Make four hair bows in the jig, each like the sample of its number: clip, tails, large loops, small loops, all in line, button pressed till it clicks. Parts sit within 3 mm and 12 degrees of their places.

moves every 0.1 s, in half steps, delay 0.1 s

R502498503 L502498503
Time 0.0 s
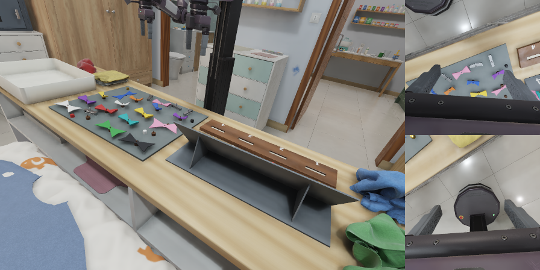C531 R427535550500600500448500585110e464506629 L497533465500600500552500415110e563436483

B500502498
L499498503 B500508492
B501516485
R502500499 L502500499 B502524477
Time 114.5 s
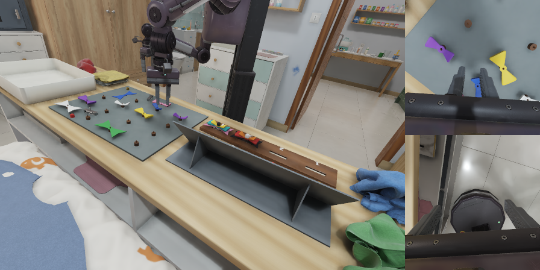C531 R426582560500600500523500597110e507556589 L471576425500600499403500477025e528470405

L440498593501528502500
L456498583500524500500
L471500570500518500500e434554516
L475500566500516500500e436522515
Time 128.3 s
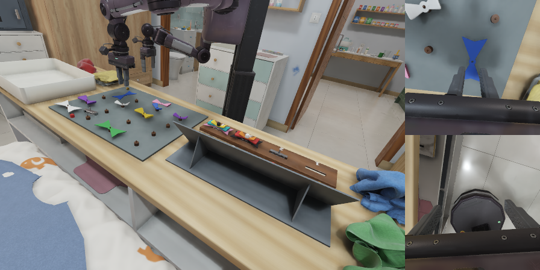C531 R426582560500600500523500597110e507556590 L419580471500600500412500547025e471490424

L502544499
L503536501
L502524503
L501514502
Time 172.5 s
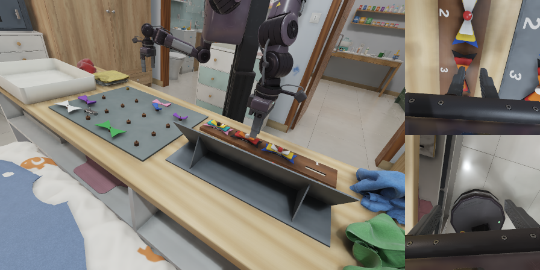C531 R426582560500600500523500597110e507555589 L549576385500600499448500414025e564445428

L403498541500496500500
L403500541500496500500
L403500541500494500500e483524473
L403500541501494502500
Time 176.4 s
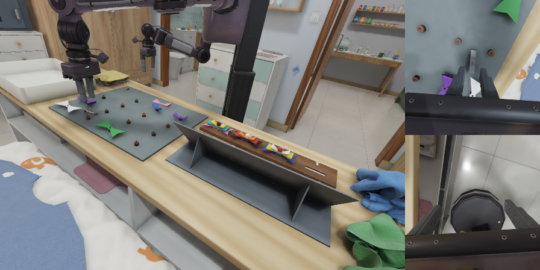C531 R426582560500600500523500597110e507556589 L405577418500600500470500405025e476490420

L503526501e489502509
L503540501e486506511
L501542502
L503536501
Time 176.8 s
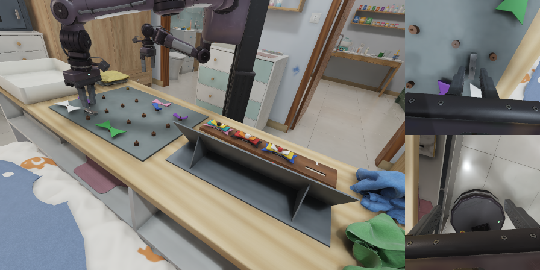C531 R426582560500600500523500597110e507556589 L405584418501600500470500405025e475491421

L503524501
L504516502
L504508502
hold
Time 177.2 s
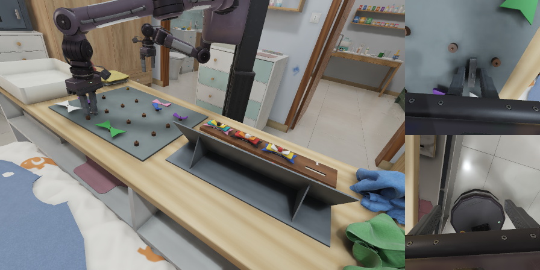C531 R426582560500600500523500597110e507556589 L405589418500600500470500405025e474494422

hold
L502498503500500500482
hold
hold
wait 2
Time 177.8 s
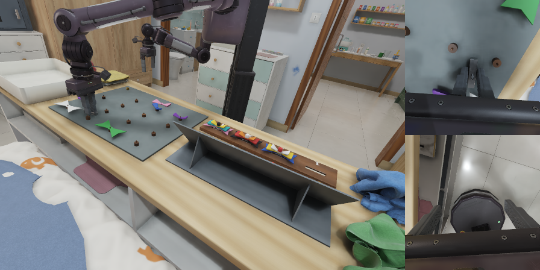C531 R426582560500600500523500597110e507556589 L405590418500600500470500405011e474494422

hold
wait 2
L501484502
L503466501
L508440502
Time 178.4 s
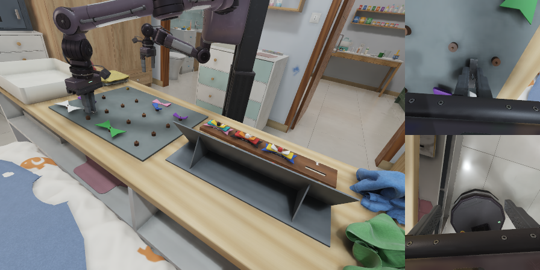C531 R426582560500600500523500597110e507556589 L405588418500600500470500405011e474493422

L519426500e520464480
L554444496500502500500e549468462
L592476491500504500500
L607496486500506500500
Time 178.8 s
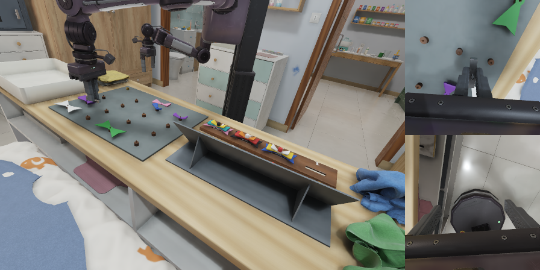C531 R426582560500600500523500597110e507556589 L410576417500600500470500405011e481487416

L610500487502506499500
L608498488502504499500
L608498488500504500500
L607498486500506500500
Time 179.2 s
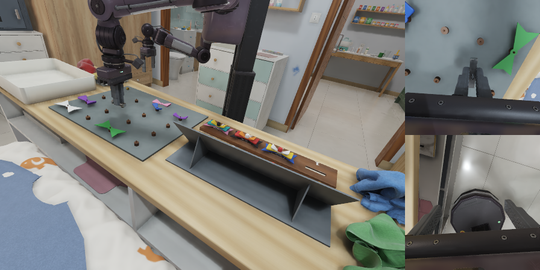C531 R426582560500600500523500597110e507556589 L437576414500600500466500406011e503485406

L607498486500506500500
L607498486502506499500
L609500485
L606498484500504500500e596486513
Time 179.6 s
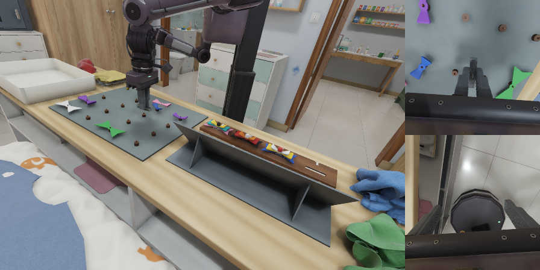C531 R426582560500600500523500597110e507556589 L460576410500600500462500408011e526481404

L606498484500506500500e597488521
L606498484500506500500e592484529
L609498485499506498500e586476535
L608498483e586474542
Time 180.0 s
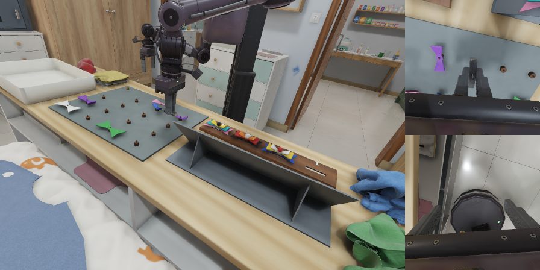C531 R426582560500600500523500597110e507556589 L483576407500600500458500409011e548477409

L606498480500504500500e579472547
L604498474500506500500e573474551
L602500466500506500500e563476550
L600500460500506500500
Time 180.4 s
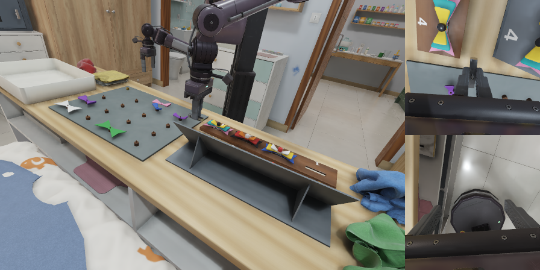C531 R426583560500600500523500597110e507556589 L506576401500600500454500411011e566471419

L598498457
L600498456500504500500
L598498457500506500500e513458527
L598498457e489440512
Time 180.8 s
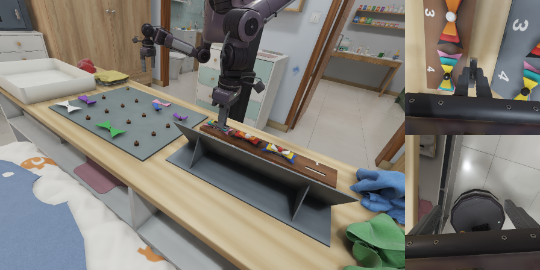C531 R426582560500600500523500597110e507556589 L528576391500600500451500413011e575465429

L598498457497504499500e476438503
L598498457498506501500e485462502
L600498456500506500500e497488502
L601498457500506500500
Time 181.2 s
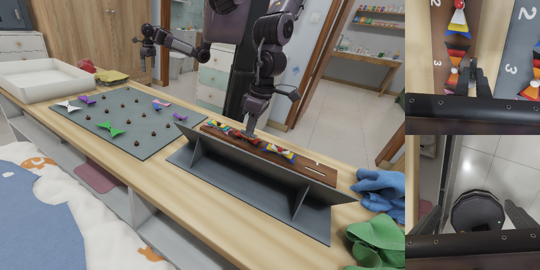C531 R426582560500600500523500597110e507556589 L549576382500600500448500415011e573454431

L599498458
L598498457499504498500
L597498455499506498500
L598498457
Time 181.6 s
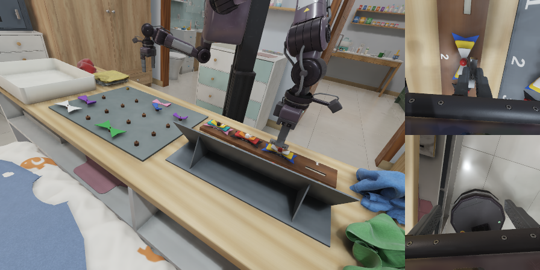C531 R426582560500600500523500597110e507556589 L571576372500600500444500417011e572455430

L596500458498502501500
L587502461498502501500
L575502469
L553500478
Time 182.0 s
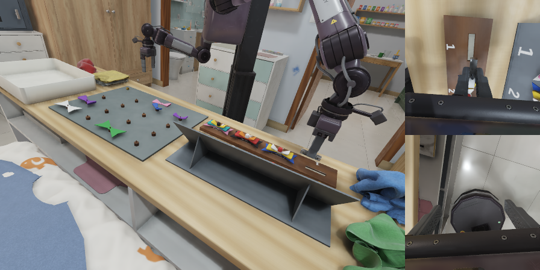C531 R426582560500600500523500597110e507556589 L591577362499600500443500418011e571462425

L530498488
L514498496499500498500
hold
hold
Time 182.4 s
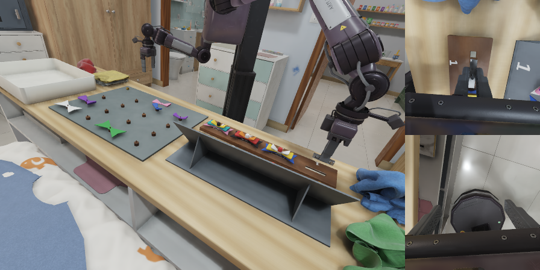C531 R426582560500600500523500597110e507556589 L597577360500600500443500418011e569466423

hold
hold
hold
L499498503
L498498501
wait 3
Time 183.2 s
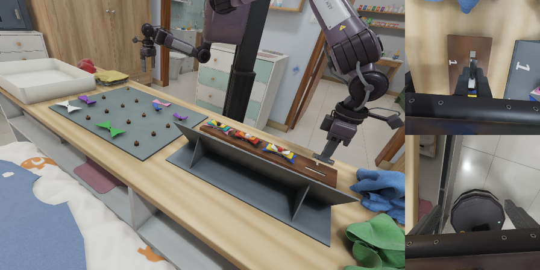C531 R426582560500600500523500597110e507556589 L597577360500600500443500418011e569466423

L500510504
L500524504
L501534502500498500500
L501538502
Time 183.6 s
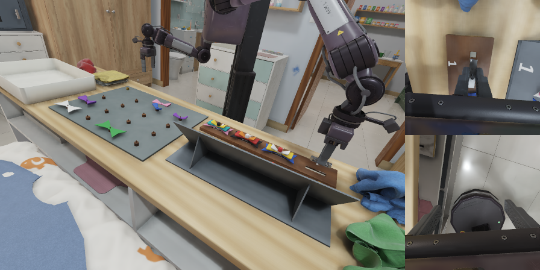C531 R426582560500600500523500597110e507556589 L596580360500600500443500418011e570468422

L498530501500498500500
L501518502
L502510503
L502508503e506516501
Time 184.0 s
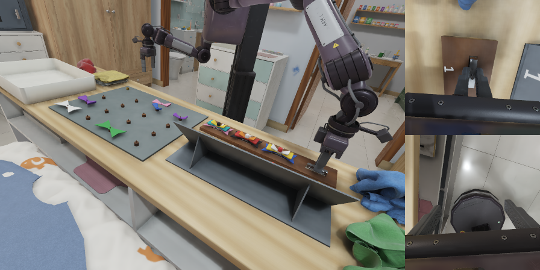C531 R426582560500600500523500597110e507556589 L596586360500600500444500417011e569474421

L501504502
hold
hold
hold
L499498503500500500514
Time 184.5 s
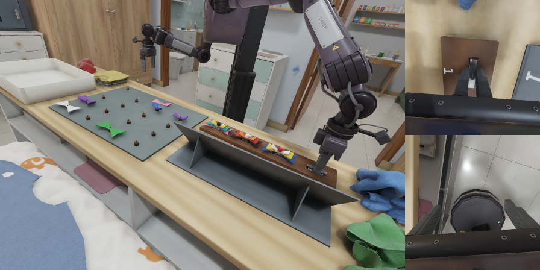C531 R426582560500600500523500597110e507556589 L596588360500600500444500417011e570476421

hold
L501498502
hold
hold
hold
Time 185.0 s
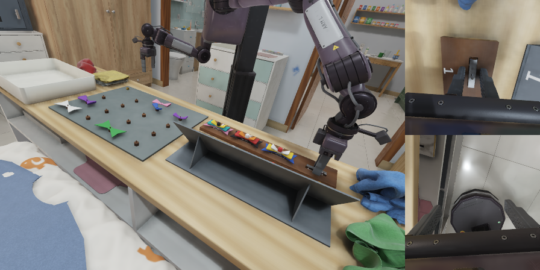C531 R426582560500600500523500597110e507556589 L596588360500600500444500417025e570476421

L499490503
L499472503
L491456508
L470446519
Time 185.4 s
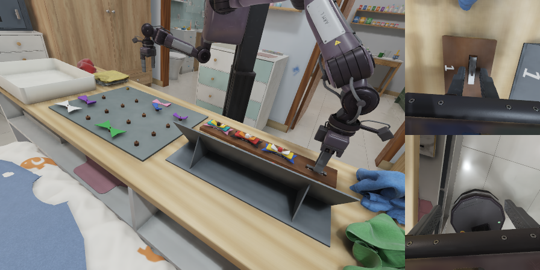C531 R426582560500600500523500597110e507556589 L596584360500600500444500417025e570473422

L444454531
L419476540
L403494545
L400500547
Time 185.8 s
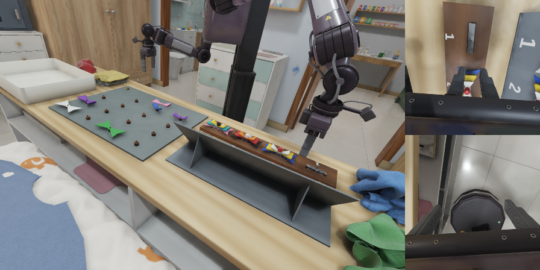C531 R426582560500600500523500597110e507556589 L582576367500600500444500417025e572461427

L401500549
L401498549e488470503
L401498549e470462490
L399500550e471474488
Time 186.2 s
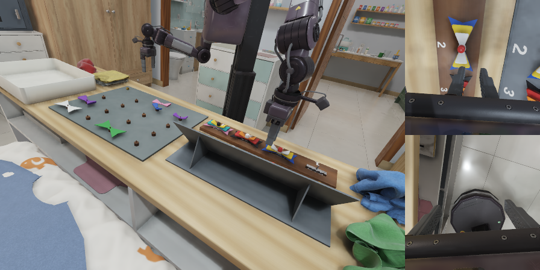C531 R426582560500600500523500597110e507556589 L560576377501600500444500417025e572454430

L401500549
L402500548
L402500548
L401498549
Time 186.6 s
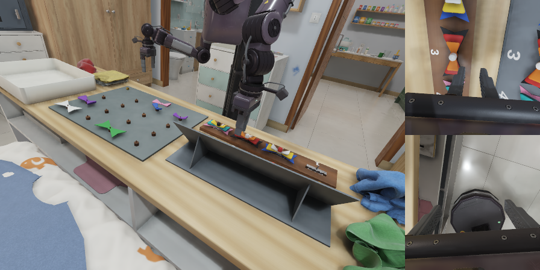C531 R426582560500600500523500597110e507556589 L537577387500600500444500417025e568451428

L401498549500498500500
L401500549e477526467
L400500547e472532463
L400498544e463532460
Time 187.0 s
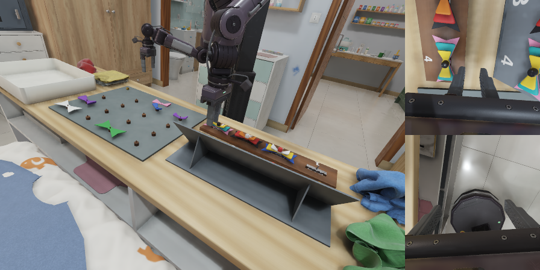C531 R426582560500600500523500597110e507556589 L515577398501600500445500417025e563454423

L400498540e453538456
L396498533
L394500527
L394500523
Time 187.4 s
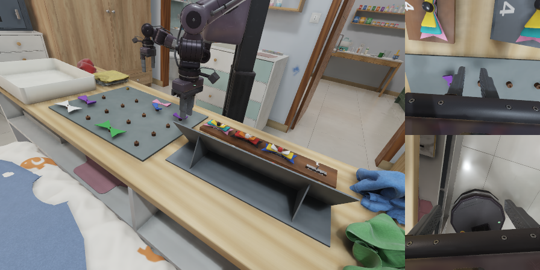C531 R426582560500600500523500597110e507555589 L492577405500600500445500417025e553462413

L392498521
L392498521
L394498523
L394498523
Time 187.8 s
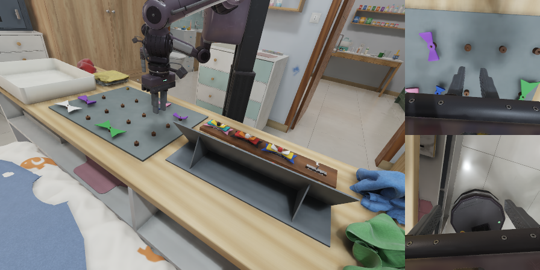C531 R426582560500600500523500597110e507556589 L468577409501600500445500417025e536473405

L392498521
L392498521
L394498520
L394498520e397536521
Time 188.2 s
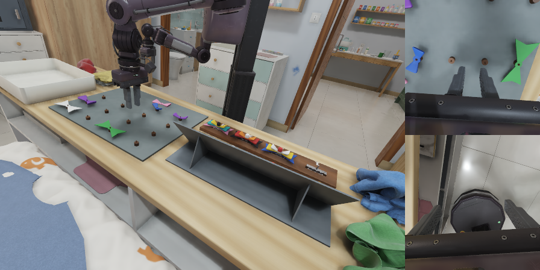C531 R426582560500600500523500597110e507556589 L447577413501600500445500417025e515485404

L394496520
L391496519
L394500520e395506548
L394498520e394486558
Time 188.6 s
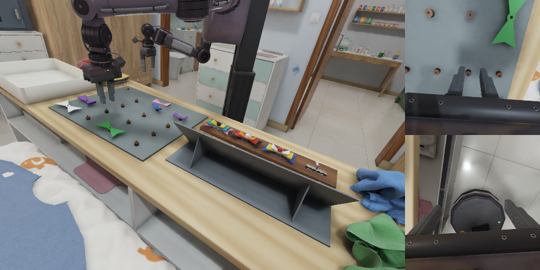C531 R426582560500600500523500597110e507556589 L419577418501600501445501417025e493492410

L395496517499498503500e392478569
L399498517e391482586
L413496513498500501500e399488598
L440496510e425496588
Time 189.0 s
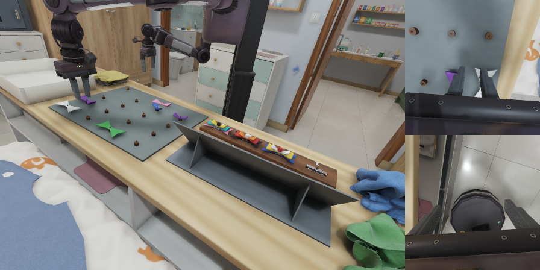C531 R426582560500600500523500597110e507556590 L396577421501600501445501416025e469488425

L462498508e446506572
L474502504e456514573
L479506504500498500500e454526591
L468496509499500503500e459526592
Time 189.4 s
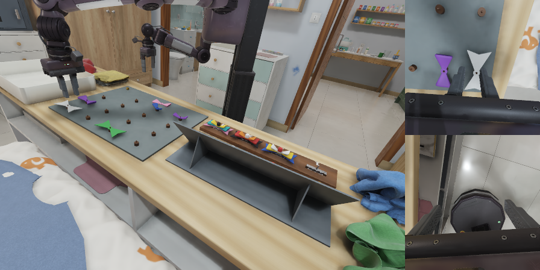C531 R426582560500600500523500597110e507556590 L388577422501600500445501416025e457488441

L463488512e479510556
L479490508e493498519
Le498498501
hold
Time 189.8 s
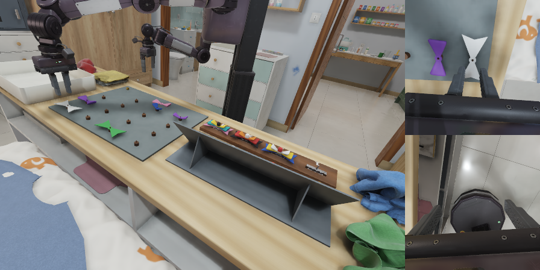C531 R426582560500600500523500597110e507556590 L380576424500600500445500417025e451490454

hold
hold
hold
hold
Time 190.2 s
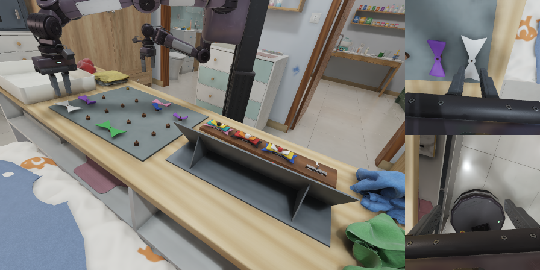C531 R426582560500600500523500597110e507556590 L380577423500600500445500416025e451490453

R503504501
R503512501e494514499 Le498506501
R501522502e493526497 L507496503e499510498
R501526502e493530497 Le499512498
